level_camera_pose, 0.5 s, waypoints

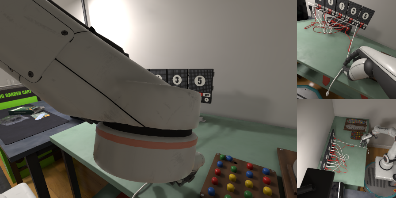R -3 295 284, -22 96 17, 57 -1 82, 0, tips 32 74 169, 32 105 181, 8 62 105, -14 57 94, -30 55 84. Base. Camera 1097, -2 28 96, 100 6 0
R499574321478596517557499582000t500500500i500500500m500500500r500500500l500500500 B500500500

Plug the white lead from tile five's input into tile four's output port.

R500572322475596514551501586000t499501500i498484497
